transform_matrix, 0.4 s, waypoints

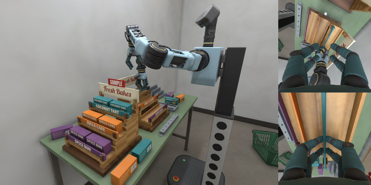R 487 116 212, 1 -7 -100, 100 -1 1, 0, tips 19 -8 130, 19 8 129, -19 8 130, -19 -8 131. L 443 280 408, 9 -22 -97, 93 38 0, 28, tips 19 22 131, 19 -22 131, -19 -22 131, -19 22 131. Base. Camera -95 1050 532, 52 -80 -31, -84 -55 0
right matrix: 0.012 1.000 0.012 0.487 0.997 -0.011 -0.071 0.116 -0.070 0.013 -0.997 0.212; gripper: 0.000; thumb: 0.019 -0.008 0.130; index: 0.019 0.008 0.129; middle: -0.019 0.008 0.130; ring: -0.019 -0.008 0.131
left matrix: -0.365 0.927 0.091 0.443 0.899 0.376 -0.223 0.280 -0.241 0.001 -0.971 0.408; gripper: 0.028; thumb: 0.019 0.022 0.131; index: 0.019 -0.022 0.131; middle: -0.019 -0.022 0.131; ring: -0.019 0.022 0.131
base: 0.000 0.000 0.000

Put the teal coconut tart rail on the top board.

right matrix: 0.012 1.000 0.008 0.488 0.996 -0.011 -0.084 0.115 -0.084 0.009 -0.996 0.203; thumb: 0.019 0.006 0.123; index: 0.019 -0.013 0.118; middle: -0.019 -0.015 0.117; ring: -0.019 0.015 0.118
left matrix: -0.365 0.927 0.091 0.443 0.899 0.376 -0.223 0.280 -0.241 0.000 -0.971 0.408; gripper: 0.027
